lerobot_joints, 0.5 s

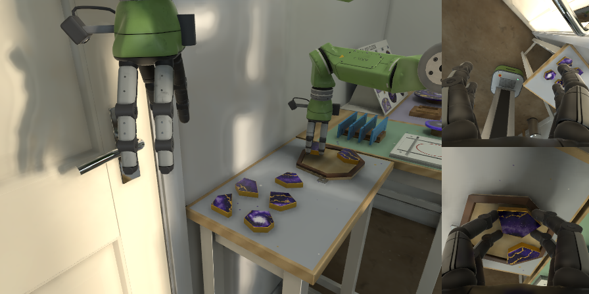R joints 43 4 55 33 144 111 -164, 435 -528 43, 0 -1 -100, -8 -100 1, 49, tips 18 -32 147, 18 33 147, -18 33 147, -18 -30 147. L joints -14 44 49 17 124 143 -118, 646 51 292, 0 0 -100, 24 -97 0, 126, tips 18 74 147, 18 -74 147, -18 -74 147, -18 74 147. Torso joints 761. Base. Camera 481 375 432, 25 -88 -41, -97 -26 -2
{"right_j1.pos": 43.0, "right_j2.pos": 3.9, "right_j3.pos": 54.8, "right_j4.pos": 33.1, "right_j5.pos": 143.7, "right_j6.pos": 111.2, "right_j7.pos": -164.5, "right_grip.pos": 39, "right_thumb_x.pos": 18.5, "right_thumb_y.pos": -32.0, "right_thumb_z.pos": 146.9, "right_index_x.pos": 18.4, "right_index_y.pos": 32.8, "right_index_z.pos": 146.7, "right_middle_x.pos": -18.4, "right_middle_y.pos": 33.1, "right_middle_z.pos": 146.9, "right_ring_x.pos": -18.4, "right_ring_y.pos": -29.7, "right_ring_z.pos": 146.6, "left_j1.pos": -14.3, "left_j2.pos": 44.3, "left_j3.pos": 49.3, "left_j4.pos": 16.7, "left_j5.pos": 124.2, "left_j6.pos": 142.8, "left_j7.pos": -117.7, "left_grip.pos": 100, "left_thumb_x.pos": 18.4, "left_thumb_y.pos": 74.0, "left_thumb_z.pos": 146.6, "left_index_x.pos": 18.4, "left_index_y.pos": -74.1, "left_index_z.pos": 146.5, "left_middle_x.pos": -18.4, "left_middle_y.pos": -74.1, "left_middle_z.pos": 146.5, "left_ring_x.pos": -18.4, "left_ring_y.pos": 74.1, "left_ring_z.pos": 146.5, "t1.pos": 761.1, "forward.pos": 0.0, "left.pos": 0.0, "turn_left.pos": 0.0}

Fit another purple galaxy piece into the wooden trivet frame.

{"right_j1.pos": 42.9, "right_j2.pos": 4.6, "right_j3.pos": 52.7, "right_j4.pos": 32.9, "right_j5.pos": 144.8, "right_j6.pos": 109.1, "right_j7.pos": -163.3, "right_grip.pos": 27, "right_thumb_x.pos": 18.5, "right_thumb_y.pos": -27.5, "right_thumb_z.pos": 146.2, "right_index_x.pos": 18.4, "right_index_y.pos": 26.5, "right_index_z.pos": 146.0, "right_middle_x.pos": -18.4, "right_middle_y.pos": 27.5, "right_middle_z.pos": 146.1, "right_ring_x.pos": -18.4, "right_ring_y.pos": -24.6, "right_ring_z.pos": 145.5, "left_j1.pos": -14.3, "left_j2.pos": 44.3, "left_j3.pos": 49.3, "left_j4.pos": 16.7, "left_j5.pos": 124.2, "left_j6.pos": 142.8, "left_j7.pos": -117.7, "left_grip.pos": 100, "left_thumb_x.pos": 18.4, "left_thumb_y.pos": 74.0, "left_thumb_z.pos": 146.6, "left_index_x.pos": 18.4, "left_index_y.pos": -74.1, "left_index_z.pos": 146.5, "left_middle_x.pos": -18.4, "left_middle_y.pos": -74.1, "left_middle_z.pos": 146.5, "left_ring_x.pos": -18.4, "left_ring_y.pos": 74.1, "left_ring_z.pos": 146.5, "t1.pos": 761.1, "forward.pos": 0.0, "left.pos": 0.0, "turn_left.pos": 0.0}
